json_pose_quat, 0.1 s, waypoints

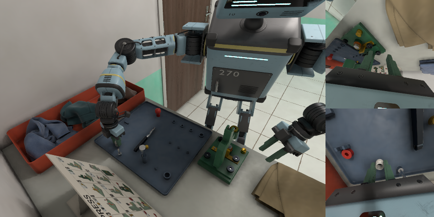R 515 -502 26, 0 -1 -100, 31 95 -1, 22. L 454 131 124, 23 -52 -82, 91 41 0, 40. Base. Camera 961 -68 701, -71 -29 -64, -34 94 -5
{"right": {"position": [0.515, -0.502, 0.026], "rotation": [0.001, -0.159, -0.987, 0.003], "gripper": 0.022}, "left": {"position": [0.454, 0.131, 0.124], "rotation": [0.251, 0.518, 0.802, -0.163], "gripper": 0.040}, "base": [0.000, 0.000, 0.000]}

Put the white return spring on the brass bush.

{"right": {"position": [0.513, -0.493, 0.048], "rotation": [0.000, -0.159, -0.987, 0.003], "gripper": 0.000}}
